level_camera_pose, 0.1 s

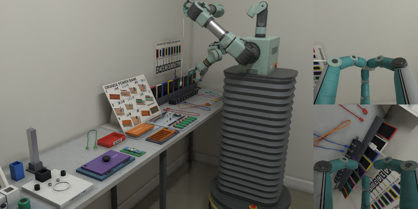R 243 441 2122, -62 68 39, -57 -73 37, 36, tips 0 -26 133, 23 13 133, -23 13 133. L 184 -26 2162, -88 -6 48, -19 -87 -46, 9, tips 0 11 133, 10 -1 132, -12 -9 133. Base. Camera 679, 0 29 96, 100 0 0
R561610780438568539443427537036t500500500i500500500m500500500 L546494790412494548481413454009t500500500i500500500m500500500 B500500500

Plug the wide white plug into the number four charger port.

R563610784439568539442427537037 L549494794410494542484413453000t500493495i489502493m513510491
